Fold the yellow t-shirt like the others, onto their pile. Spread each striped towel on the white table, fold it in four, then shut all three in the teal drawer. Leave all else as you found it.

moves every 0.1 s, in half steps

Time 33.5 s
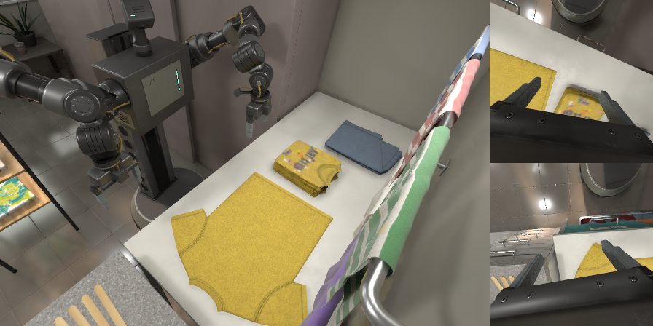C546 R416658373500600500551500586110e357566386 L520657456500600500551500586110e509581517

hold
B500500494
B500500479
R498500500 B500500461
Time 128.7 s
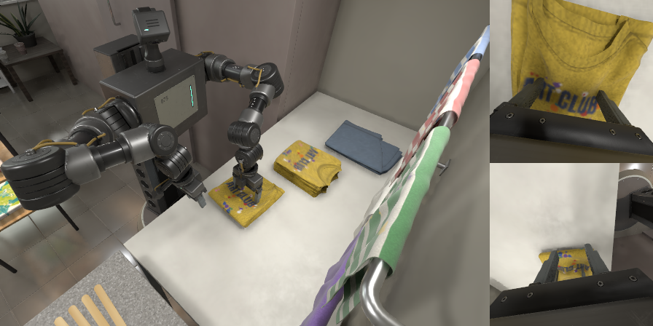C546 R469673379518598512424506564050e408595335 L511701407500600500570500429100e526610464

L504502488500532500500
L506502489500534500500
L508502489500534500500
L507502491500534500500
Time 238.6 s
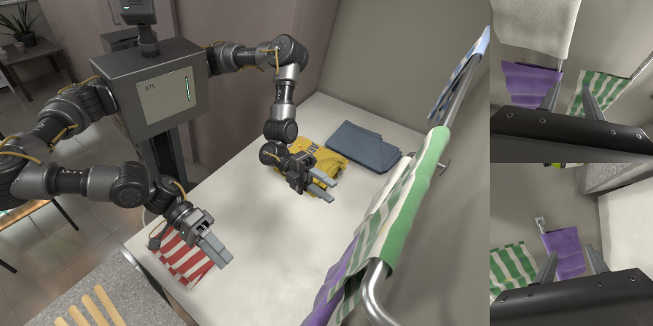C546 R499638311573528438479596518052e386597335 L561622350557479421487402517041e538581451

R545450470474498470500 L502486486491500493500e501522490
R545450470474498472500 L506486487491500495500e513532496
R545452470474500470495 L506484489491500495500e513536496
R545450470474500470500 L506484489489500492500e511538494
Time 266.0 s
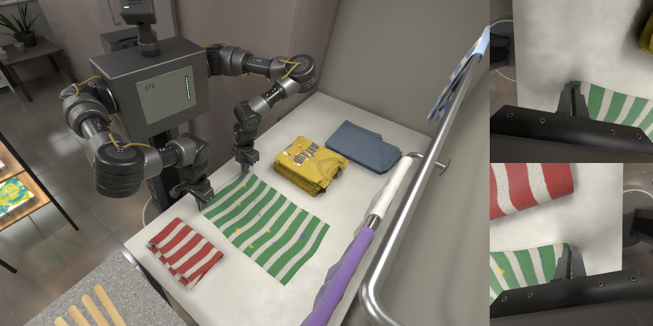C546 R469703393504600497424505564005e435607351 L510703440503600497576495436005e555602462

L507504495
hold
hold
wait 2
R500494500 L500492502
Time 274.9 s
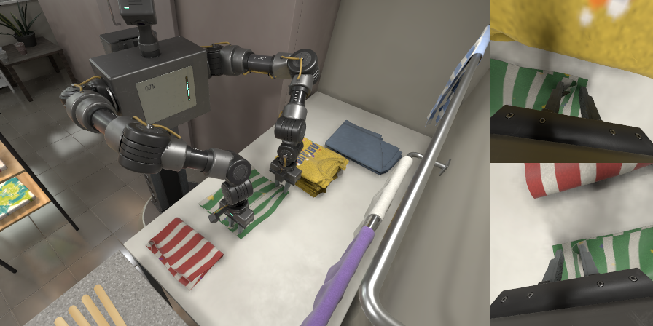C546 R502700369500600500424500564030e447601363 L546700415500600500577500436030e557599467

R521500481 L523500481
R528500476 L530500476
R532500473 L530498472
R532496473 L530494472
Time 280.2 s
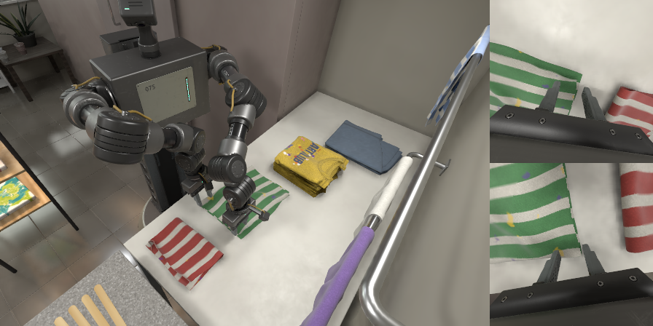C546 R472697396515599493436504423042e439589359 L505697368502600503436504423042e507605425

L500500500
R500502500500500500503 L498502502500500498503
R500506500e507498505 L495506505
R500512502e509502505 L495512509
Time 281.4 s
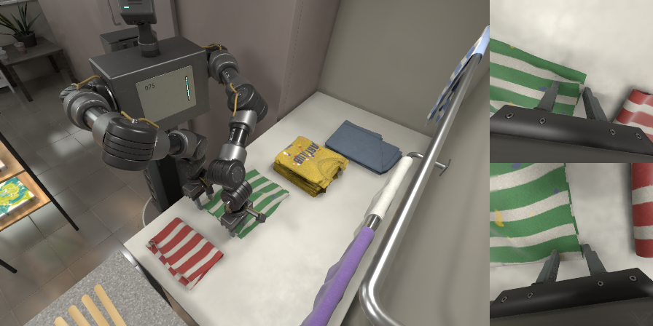C546 R472703397515599493436504423045e442595359 L503703370503600503436504423045e508610425

hold
hold
R502504500500500500497 L502502502502500500497
R502504502500500500492
R505504505 L503504505
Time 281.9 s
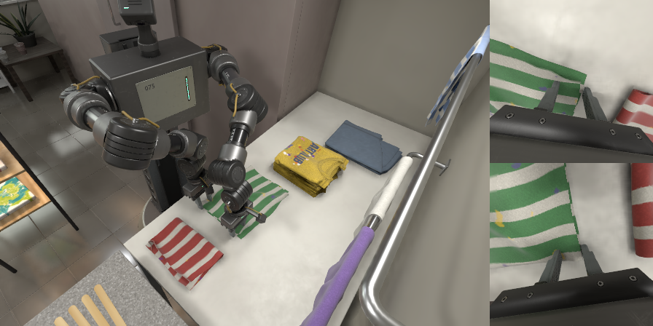C546 R472703397514599493436503423037e442595360 L503703370503600504436505423043e509610425

R505504505500500498496 L505504505500500500490
R505504507 L505504507
R505506505500500500495 L505504505500500500496
R505506505502500500500 L505504505
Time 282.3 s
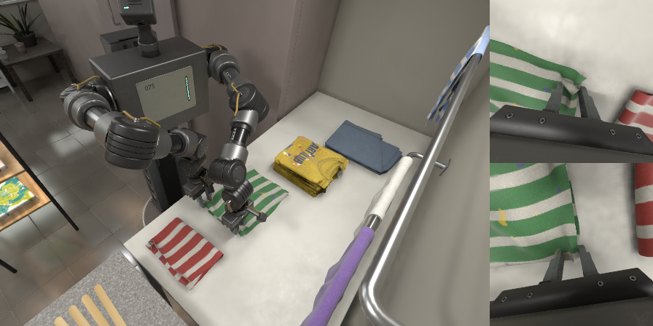C546 R473703398515599493436504423029e443595361 L504703371503600504436505423029e510610426

R506506503502500500497 L504504503500500502496
R504506503 L506504503
R504506503500500500495 L504506503500502500496
R505506505 L505506505
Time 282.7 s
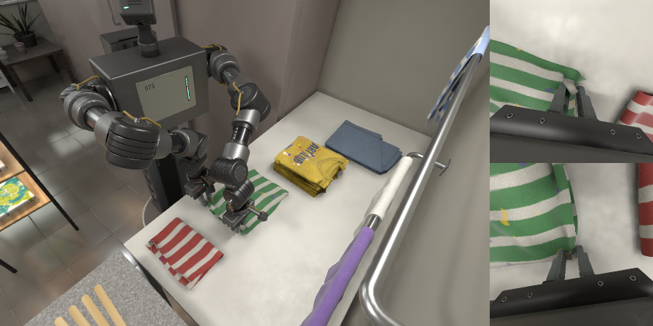C546 R474703398515599493436504423021e443595361 L505703372503600503436505423021e511610426

R505506505500500500497 L503506505500500500496
L505506505
R504508503500500500495 L504506503500500502496
R504508503 L506506503
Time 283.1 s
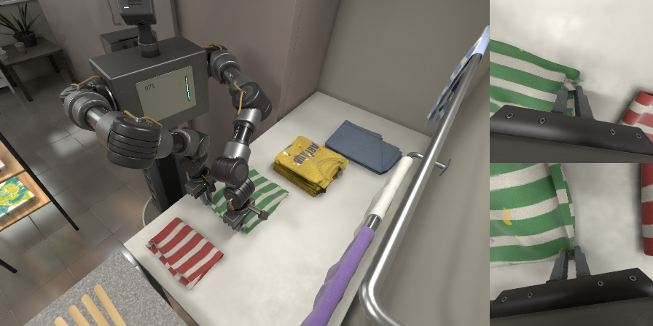C546 R474703399515599493436505423014e444595361 L505703373503600503436505423013e512609427

R505508505500500502493 L504506503500500500493
R507508507500500502493 L507508505500500500493
R507508507500500500494 L507508507
R505510505500500500495 L507508507
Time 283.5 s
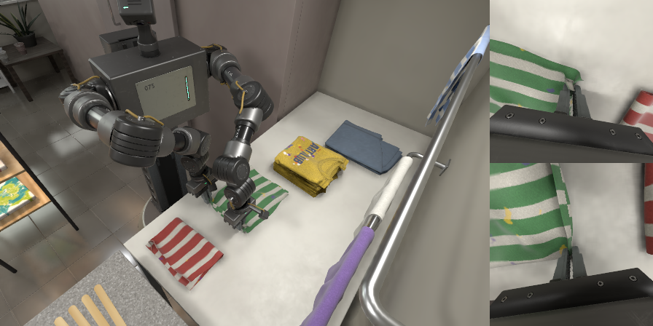C546 R475703400515599493436504423006e445595362 L506703373503600503436504424007e514609427

hold
hold
R502508500
R502508500500500500490
hold
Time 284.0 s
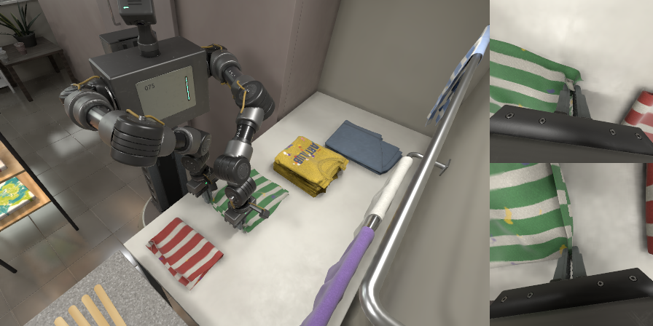C546 R475703400515599493436504423006e445595363 L506703374503600503436504424007e515609428

hold
hold
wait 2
R502498500 L504498503
R504488503 L504486503
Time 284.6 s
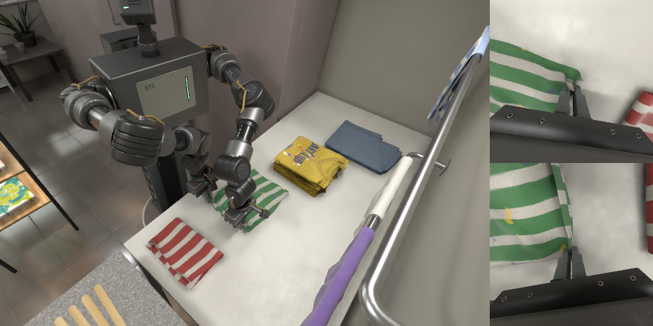C546 R475703401515599493436504423005e445595363 L506703374503600503436504424006e515609428

R505470505 L507470505
R507456507 L507454509
R508450511500500502500 L508448511500500502500
R512452514497502504500 L510450514
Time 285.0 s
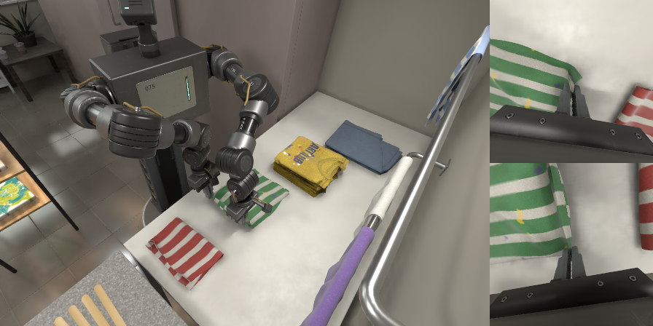C546 R477696402515599493436504423005e445589364 L507696375503600503436504424006e517603430

R518454517e511454534 L518454517497500504500
R521456519495500503500 L519456521
R523458522 L523458524495500503500
R522462526497500504500 L522462526
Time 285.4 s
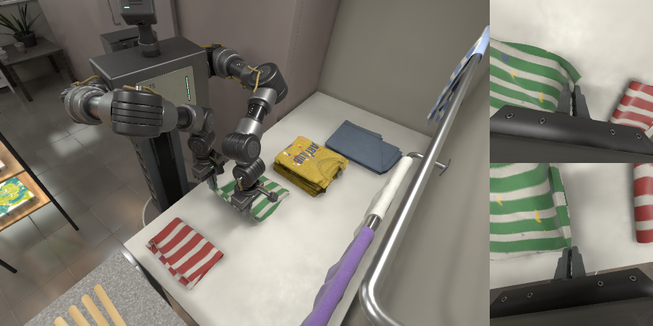C546 R480687405513599491436501423005e447580371 L511687379501600501436501424006e524596435

R525466524 L526466526498500502500
R528468526 L526468526
R530470529 L530470529
R530472531 L530474531
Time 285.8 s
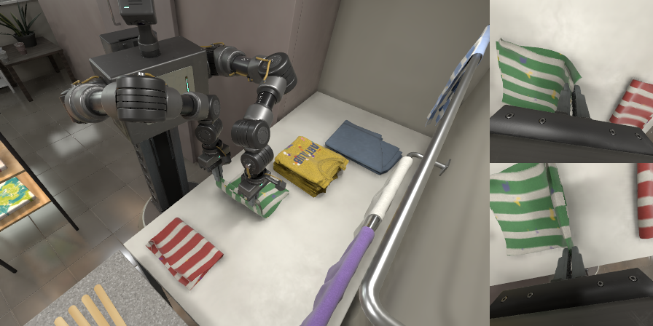C546 R486681411512599490436500423005e449576377 L516681384500600500436500424006e531591441

R526480526 L526480528
R519486519 L519486521
R511494510 L510492512
hold
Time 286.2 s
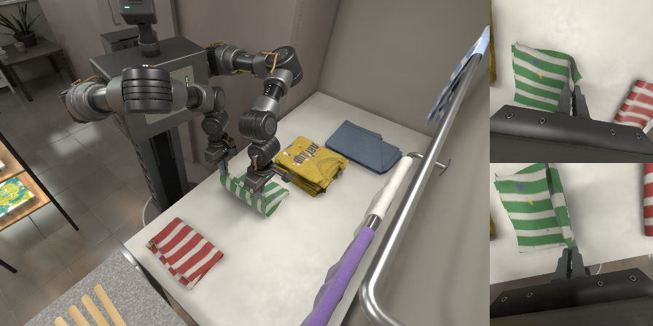C546 R490677415512599490436500423005e451574381 L520678389500600500436500424006e536588445

R500500500
R500500500
hold
R500500500 L498502498
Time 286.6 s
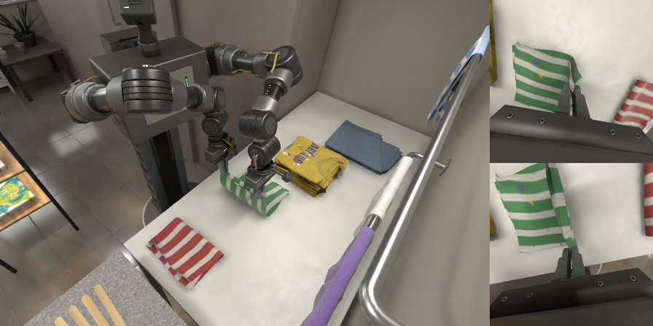C546 R490677415512599490436500423005e451575381 L520677389500600500436500424006e536588445

R498500498498502500500 L497500495 B500500503
R497500495 L495500495500502500500 B500500507
R495500495500502500500 L495500495 B500500511
R493500495500502500500 L493500493500502500500 B500500513
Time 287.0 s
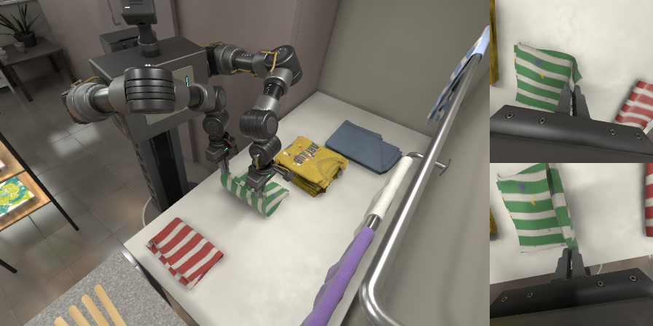C546 R491677415512599490436500423005e452574381 L522678390500600500437500423006e535588447

R491500493500504500500 L488500486500504500500 B500500516
R488500486500504500500 L483500481500506500500 B500500519
R484500483500506500500 L479500477500506500500 B500500520
R483500481500508500500 L476500474500506500500 B500500521
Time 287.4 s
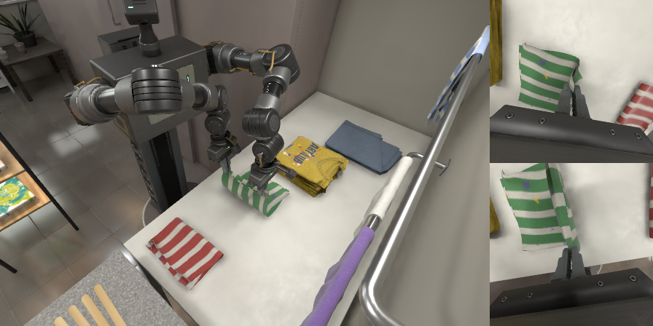C546 R492678417513599490438500422005e456574381 L524678392500600500438500422006e534589450

R481500481500508500500 L472500472500508500500 B500500522
R479500477500508500500e486492486 L470500469500508500500 B500500523
R477500476500508502500 L471500467500510500500 B500500523
R477500476500510502500 L471500467498510500500 B500500522
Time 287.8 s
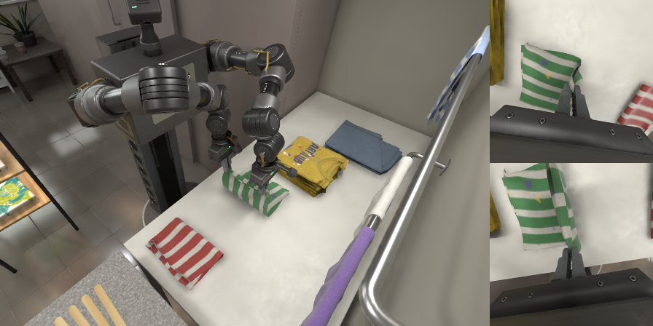C546 R493678418512599490439500421005e461573380 L524678393500600500439500421006e530589452

R477500476500510500500 L471500467498510500500 B500500520
R477500476500508500500 L471500467500508500500 B500500518
R479500479500508500500 L471500467500508500500 B500500516
R481500481500508500500 L472500472500508500500 B500500513
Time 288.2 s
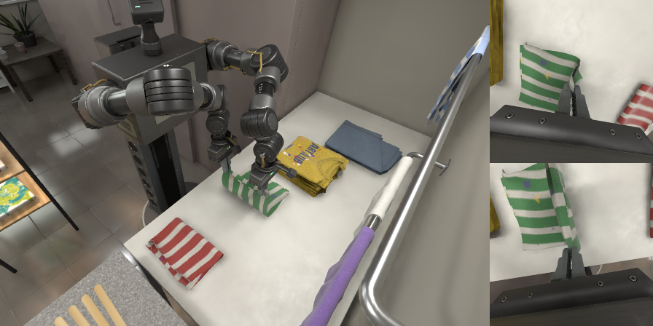C546 R492678417512599491438500421005e464573378 L524678392500600500438500421006e525591452

R484500483498508500500 L478500474500506500500 B500500510
R486500486 L481500479500506500500 B500500507
R488500488500504502500 L484500483
R490500488500504500500 L488498486500504500500
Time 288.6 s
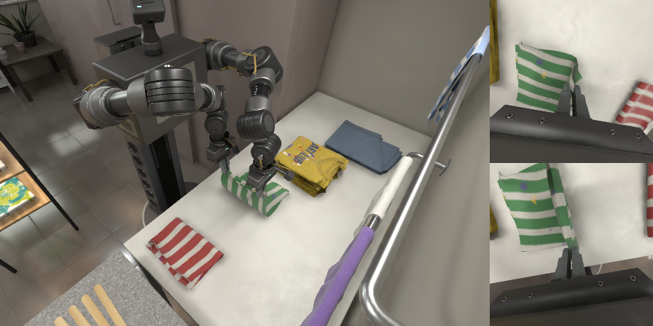C546 R491678416512599490437500423005e464573377 L522678390500600500437500423006e520591451

R491500491500504500500 L490498488
L491500493500502500500
R498498498 L496500497
hold
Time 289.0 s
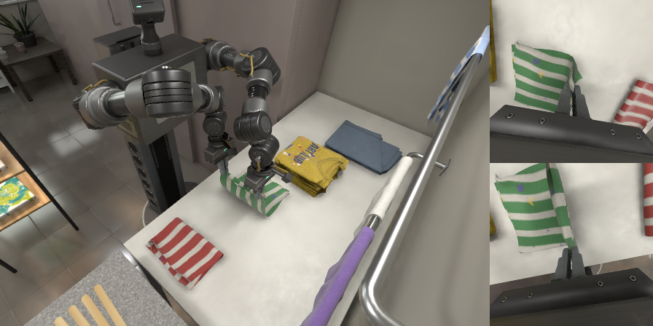C546 R490677415512599490435500424005e464572376 L520678389500600500436500423006e518592449

hold
hold
R507498507 L507500507
R514498516 L514500516
R522498526 L524498526
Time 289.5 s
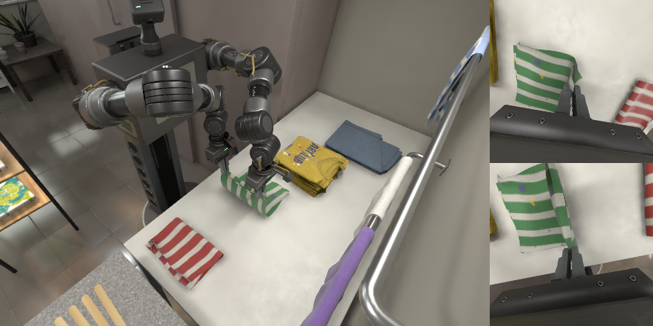C546 R491677416512599490435500424005e464572377 L521678390500600500436500423006e520591450

R529500533 L530500531
R531506533 L532506531
R530514531 L528514530
R526526526 L526526528
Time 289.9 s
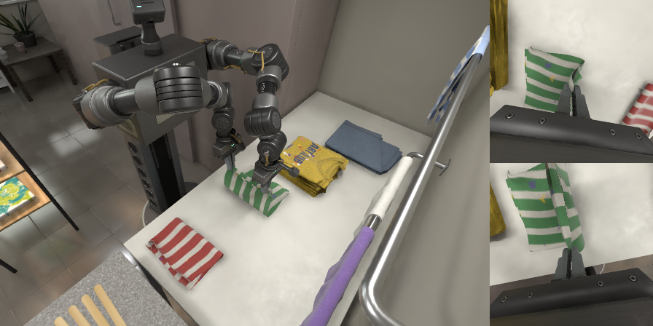C546 R496678422512599489435500424005e469574383 L527679396500600500436500423006e527591455

R524534526 L524534526
R524536526 L526536526
R526532526 L526534526
R526532526 L526532526
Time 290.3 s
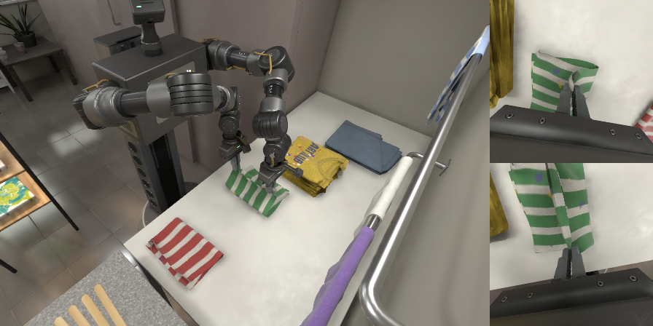C546 R501685427512599490435500424005e474581388 L532685401500600500436500423006e532595459

R525532524 L525532524
R525534524 L525532524
R525532524e520526531 L525532524
R525532524e518524529 L524532526
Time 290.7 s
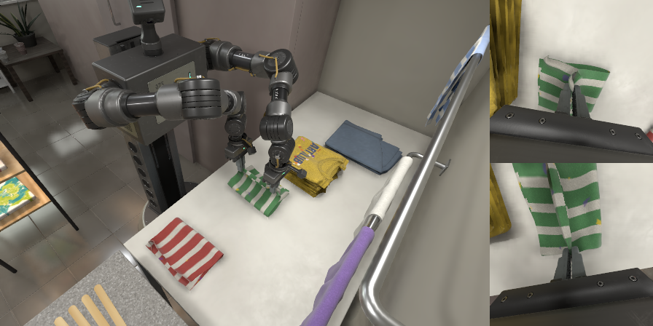C546 R506691432512599490435500424005e478587394 L537692406500600500436500423006e537598463

R523532524e518526531 L522532526
R519528521 L519526519
R514520514 L514520514
R507510507 L509512507
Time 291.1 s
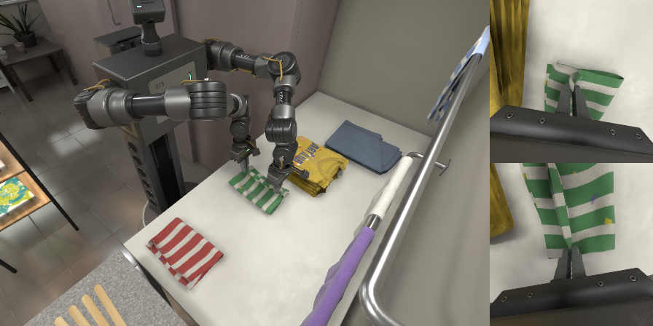C546 R510697436512599490435500424005e481591399 L541697410500600500436500423006e540601466

hold
hold
hold
hold
R504504503 L503504505
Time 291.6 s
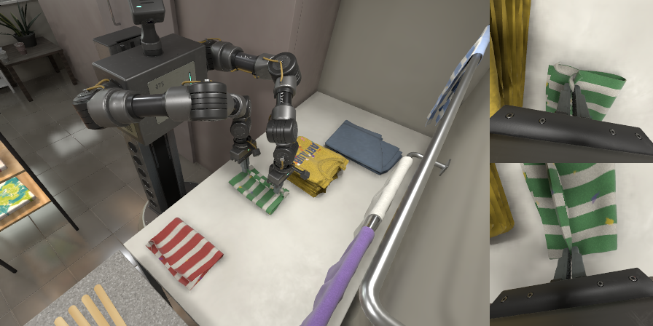C546 R511697436512599490435500424005e481592399 L541698410500600500436500423006e541602466

R506508503e505520497 L509508509
R507510505e505526493 L510510514
R508508503e503526490 L510508512
R504506503e503516496 L507506507
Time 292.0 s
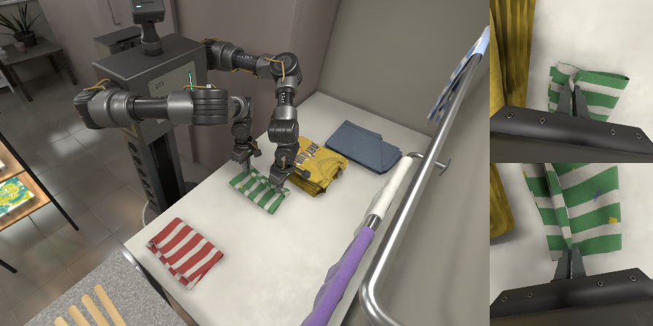C546 R512699437512599490435500424005e482596398 L543699412500600500436500423006e542603468

Re500506498
hold
hold
hold
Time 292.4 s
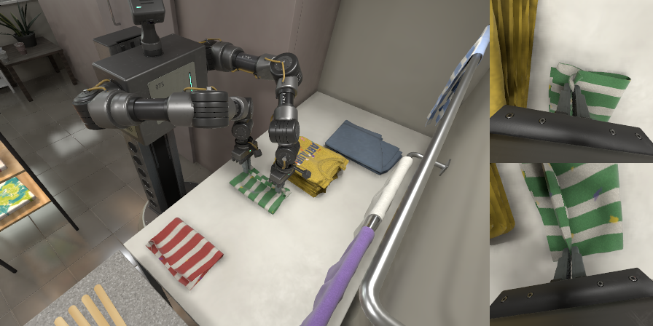C546 R512699437512599490435500424005e482597398 L544700412500600500436500423006e542603468

hold
R502500502500500500511 L501500504500500500510
R505500505500500500524 L505498507500500500523
R509500509 L508498511
R510500512500500500522 L510500512500500500523
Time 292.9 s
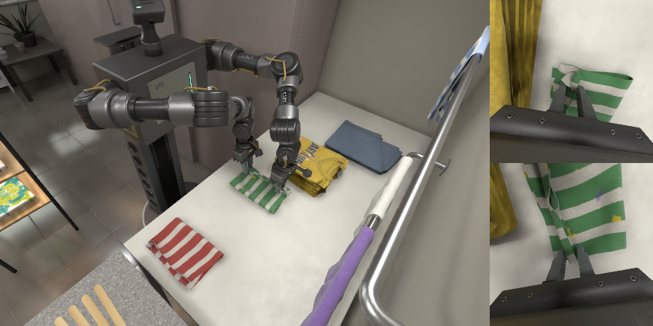C546 R513699438512599490435500424029e483597399 L545700414500600500436500423028e543603469

R506500511 L509500509
R507500509 L507500507
R510500514505498497500 L508500511503500494500
R517500521509498493500 L514502516507500491500
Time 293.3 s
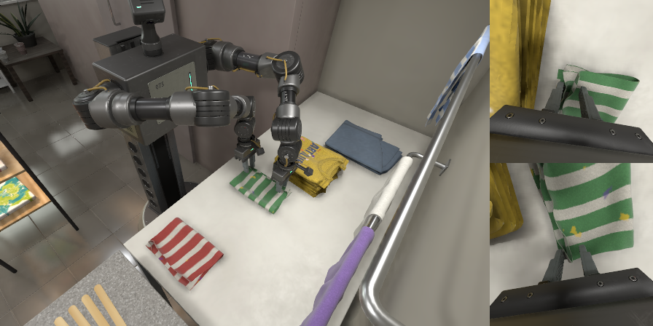C546 R515699441513599492436502423030e483597401 L547700416502600501436502423030e544602470

R520500525512498490500 L517500521512500490500
R522500526512498490494 L519500521511500492494
R522500526509498491500 L519498523511500492500
R522496526509498493500 L515496520509500493500
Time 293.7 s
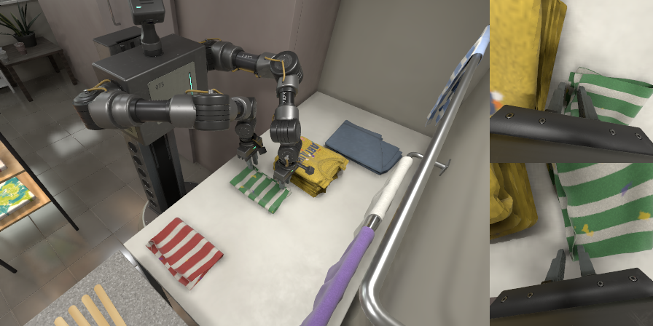C546 R519700445519598499437511423024e483599399 L550700420508599509436512424024e543602469

R513484518 L510484514
R501466506502500498506 L503466505502500498506
R482438487493502503500e488444500 L491438495495500503500
R469422475489502506500e483428504 L482422487491500509500
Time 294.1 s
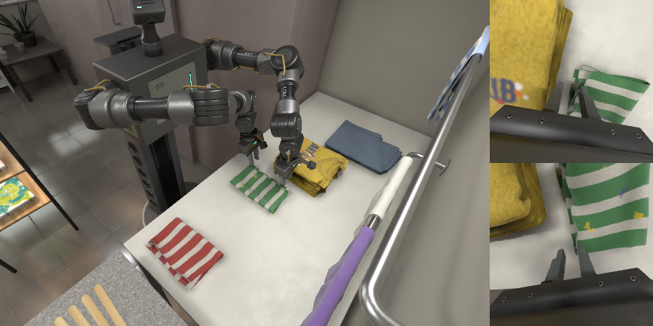C546 R519691446519598498437511423030e482595399 L550692421507599509436511424030e542597469

R475440478491502507500 L485440490491500509500
R487474490 L492474497
hold
R502502498500500502500 L502502498500500500500
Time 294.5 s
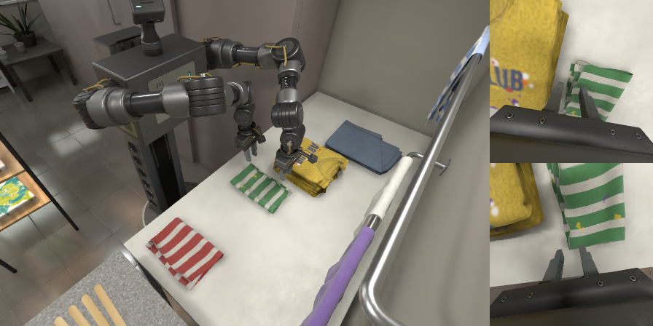C546 R516686443517598495436507423030e480588399 L549686420504600506436507424030e543592473

hold
hold
hold
hold
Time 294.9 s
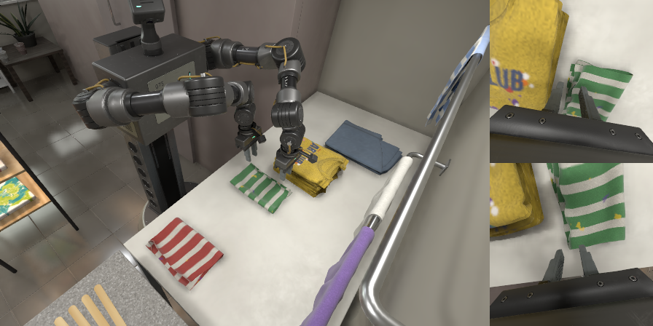C546 R516686444516599495436507423030e480588399 L549686420505600505436507424030e543592473

hold
R489494482500506500500 L498500498500494500503
R477486462500514498503 L496498499498486502508
R463478438498524498500 L492496499496476501500
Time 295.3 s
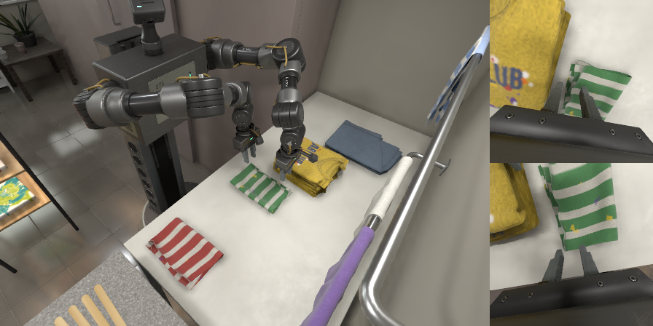C546 R514684439517598494432507427033e479587396 L548686420504600505440506420038e544593473

R453474420498532498503 L490494499495468503512
R450470416498536498500 L488494498495464503500e508502511
R454470418498538498500 L490496500495464503505e508502511
R459472425498538498500 L488496500496464501500e510504514
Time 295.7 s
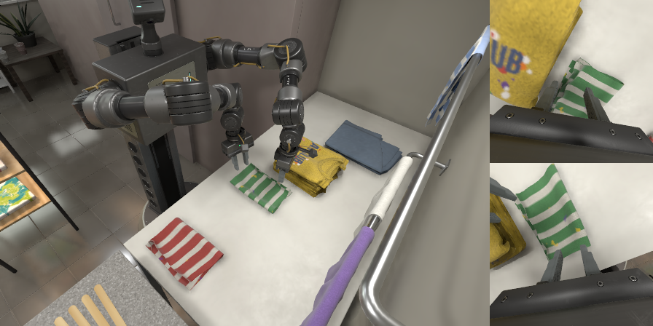C546 R505679423517598489417508446034e473582383 L546685419501600502461502408049e545593475

R464472430499536496503 L488498502496464501505e510506514
R473472439501532490500 L488500500496466501500e508506511
R480474446504530484500 L490502502498468502505
R487476450507530481500e455480449 L488500502500472502500
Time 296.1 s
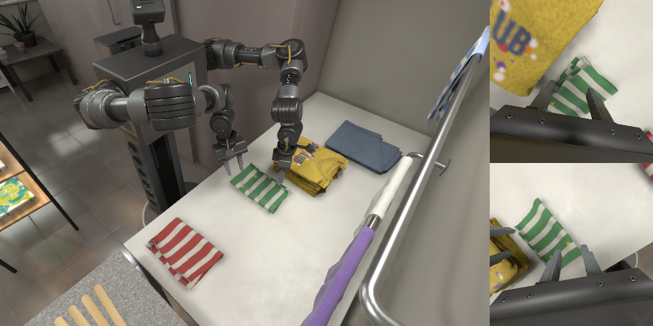C546 R500674411522597487408516465037e465578373 L544685420500600500483500401059e547594477

R492476448507530479500 L488502502500472500504
R498476449506528477500 L486504502500472500500
R501478450506528477500 L485504504500472500505e500500500
R505476450506528477500 L487504504500470500500e500498500
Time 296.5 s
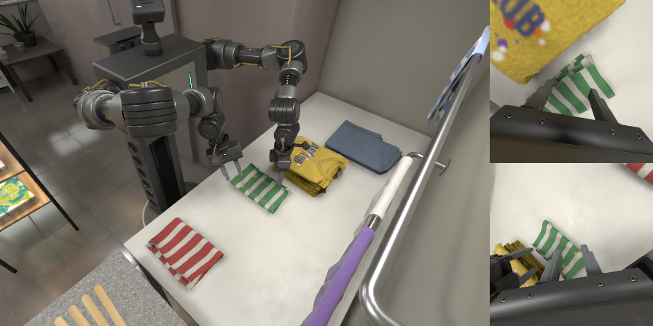C546 R500669401534593486406532485037e456575364 L541686420500600500502500400068e547596477

R509476451508530477500 L487504504500470500505
R513476451507528479500 L485506504500472500500
R516478448505528479500 L485508504500472500505
R518478448506528477500 L485508504500472500500e500502500
